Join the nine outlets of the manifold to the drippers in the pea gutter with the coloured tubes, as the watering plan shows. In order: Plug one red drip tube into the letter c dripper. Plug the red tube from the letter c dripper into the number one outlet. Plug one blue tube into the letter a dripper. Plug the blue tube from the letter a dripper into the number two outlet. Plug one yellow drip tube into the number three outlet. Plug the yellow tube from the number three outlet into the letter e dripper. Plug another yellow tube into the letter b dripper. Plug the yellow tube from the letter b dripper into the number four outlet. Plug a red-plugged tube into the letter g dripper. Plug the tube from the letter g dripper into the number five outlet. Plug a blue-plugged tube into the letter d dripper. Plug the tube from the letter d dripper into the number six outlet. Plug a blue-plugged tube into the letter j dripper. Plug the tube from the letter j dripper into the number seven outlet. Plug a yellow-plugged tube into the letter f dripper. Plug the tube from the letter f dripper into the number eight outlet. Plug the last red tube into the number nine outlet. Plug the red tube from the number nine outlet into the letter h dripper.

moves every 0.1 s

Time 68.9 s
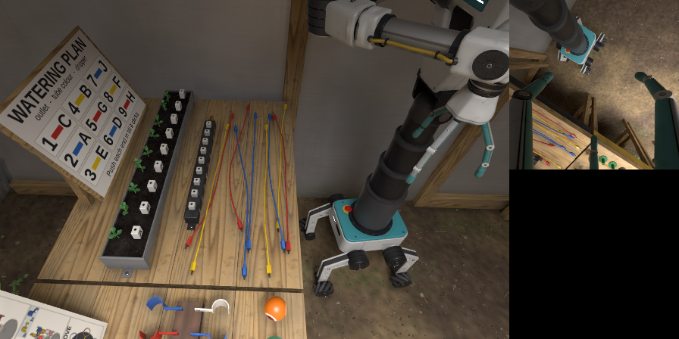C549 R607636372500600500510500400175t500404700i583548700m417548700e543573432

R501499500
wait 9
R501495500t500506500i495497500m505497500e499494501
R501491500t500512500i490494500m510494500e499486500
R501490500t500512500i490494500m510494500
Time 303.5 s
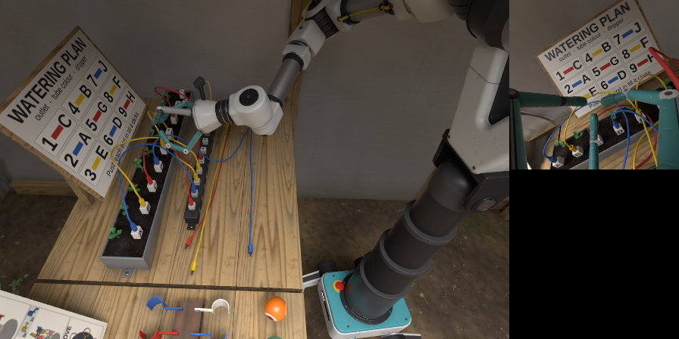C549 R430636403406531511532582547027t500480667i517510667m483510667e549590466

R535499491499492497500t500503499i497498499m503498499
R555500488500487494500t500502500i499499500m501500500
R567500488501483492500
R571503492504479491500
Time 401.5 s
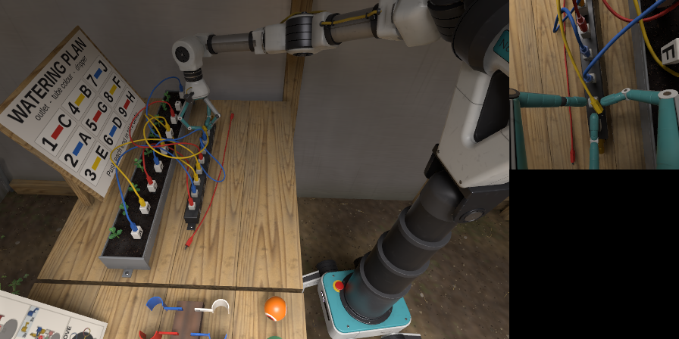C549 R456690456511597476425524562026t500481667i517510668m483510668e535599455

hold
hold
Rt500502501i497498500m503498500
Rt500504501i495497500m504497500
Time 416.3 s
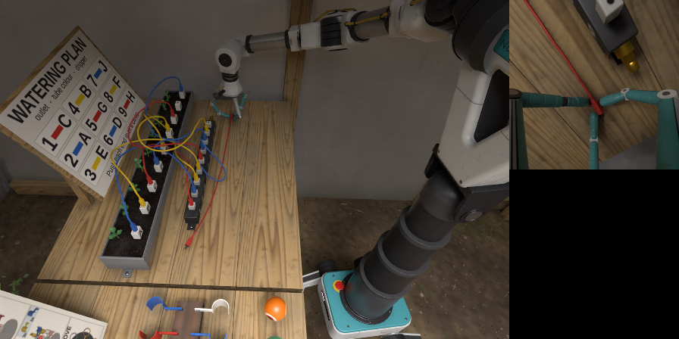C549 R479705491500600500462500592023t500482668i516509668m485509668e562604471

hold
R501503499t500499501
Rt500502501i497499500m502498500
Rt500504501i495498500m504497500
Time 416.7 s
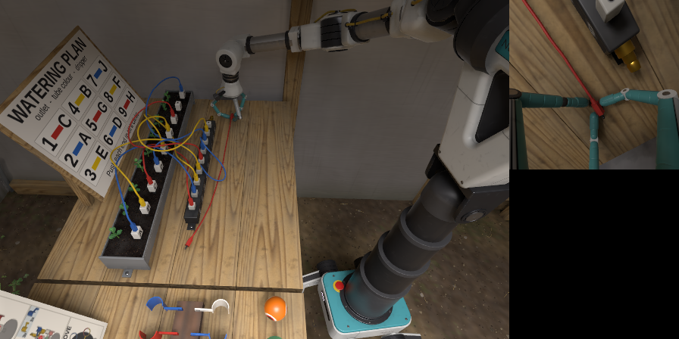C549 R479705490500600500462500593022t500483667i515509668m485509667e562604471

hold
Rt500504501i501500500m500501500
Rt500500501i498499499m502500499
Rt500502499i495497497m505498497
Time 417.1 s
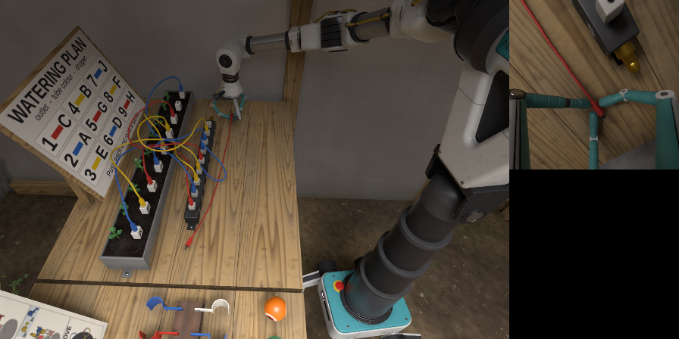C549 R478705490499600500462500593016t500488666i514508667m487507667e562604471

R502502500i494496497
R502498499m505498498
R502493499i495497499
R502487499m504499499
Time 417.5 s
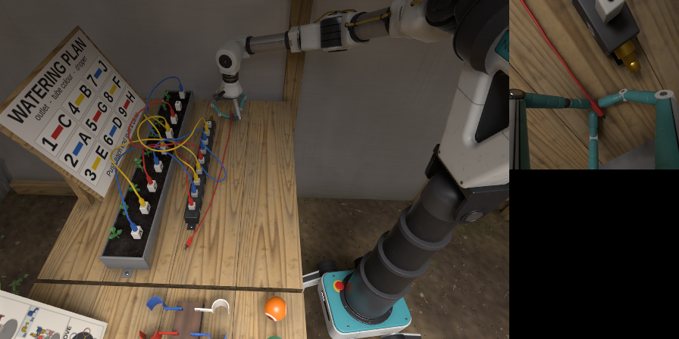C549 R478705490500600500462500593014t500488666i513507667m488506666e562604471

R502481499i494498498
R502475499t500502499i494498497
R502473499
R501478499
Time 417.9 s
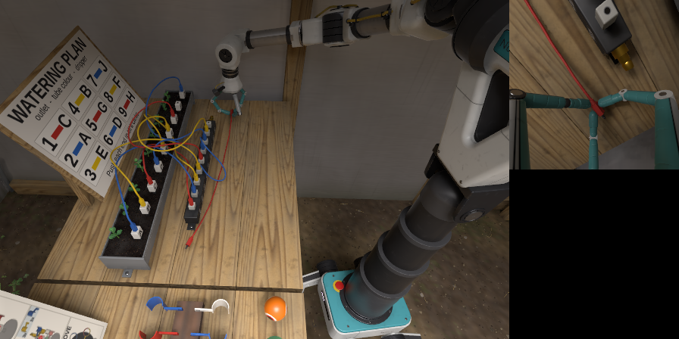C549 R479699491500600500462499592014t500488666i513507668m489506667e564601473

Rm504500499
R501493499
hold
hold
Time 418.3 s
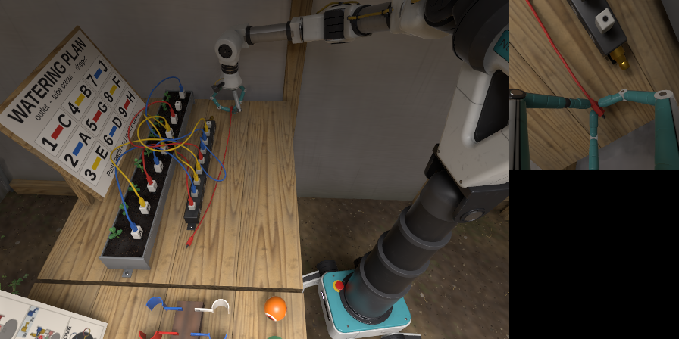C549 R478696490500600500462500592014t500488666i513507668m489506667e564599474

hold
R502495491496502502500t500503499i493497496m505499498
R502492483491505505500t500505497i490495494m508497496
R503488472486508508500t500505497i489494494m509497496e521505505
